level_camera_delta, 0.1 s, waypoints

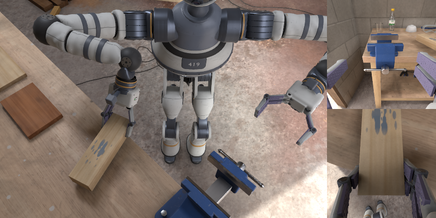R -156 791 483, -23 86 -46, -89 0 45, 69. L 297 669 404, -70 22 -68, -70 0 72, 120. Camera 837, -1 82 57, 100 1 0

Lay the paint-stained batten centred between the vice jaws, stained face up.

R500457500498499501490 L500500500501501499500
